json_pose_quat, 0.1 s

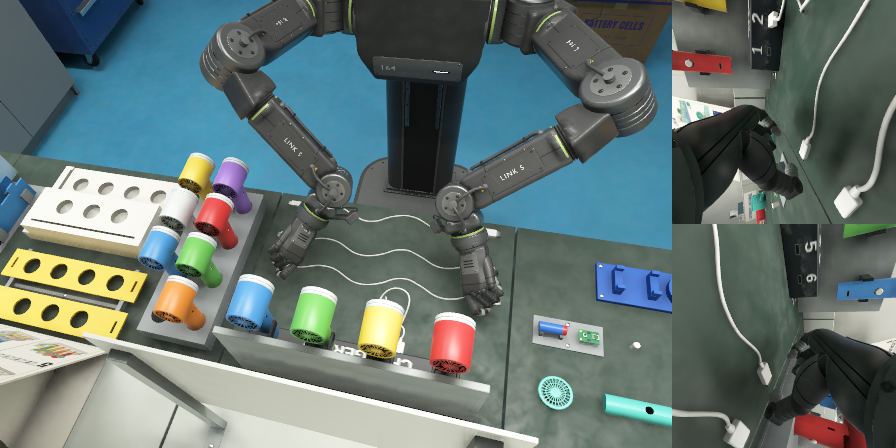R 573 -204 828, 0 -65 -76, 100 -1 0, 29, tips 13 10 91, 13 68 91, 6 36 62, -8 34 56, -18 33 50. L 580 217 828, 7 64 -77, -99 11 0, 27, tips 13 -12 91, 13 -67 91, 5 -37 62, -8 -34 56, -18 -33 50. Base. Camera 1002 109 1701, -51 -21 -83, -24 97 -10
{"right": {"position": [0.573, -0.204, 0.828], "rotation": [0.244, 0.666, 0.661, -0.245], "gripper": 0.029, "thumb": [0.013, 0.010, 0.091], "index": [0.013, 0.068, 0.091], "middle": [0.006, 0.036, 0.062], "ring": [-0.008, 0.034, 0.056], "little": [-0.018, 0.033, 0.050]}, "left": {"position": [0.580, 0.217, 0.828], "rotation": [0.256, -0.628, 0.699, 0.227], "gripper": 0.027, "thumb": [0.013, -0.012, 0.091], "index": [0.013, -0.067, 0.091], "middle": [0.005, -0.037, 0.062], "ring": [-0.008, -0.034, 0.056], "little": [-0.018, -0.033, 0.050]}, "base": [0.000, 0.000, 0.000]}

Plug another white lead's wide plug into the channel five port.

{"right": {"position": [0.573, -0.206, 0.814], "rotation": [0.242, 0.669, 0.658, -0.247], "gripper": 0.022, "thumb": [0.014, 0.015, 0.091], "index": [0.014, 0.063, 0.092]}, "left": {"position": [0.578, 0.218, 0.814], "rotation": [0.248, -0.650, 0.679, 0.235], "gripper": 0.019, "thumb": [0.014, -0.017, 0.091], "index": [0.014, -0.062, 0.091], "middle": [0.005, -0.036, 0.062]}}
